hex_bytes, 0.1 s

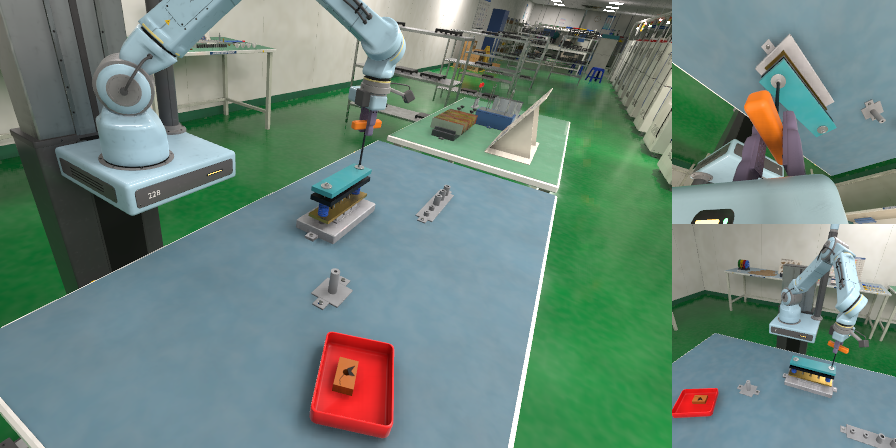R 113 259 887, 0 100 -1, 52 -1 -85, 18. Base. Camera 486, 7 52 85, 99 -13 0

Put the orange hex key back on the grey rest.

8018067DB8017FF7CFFFF800800800
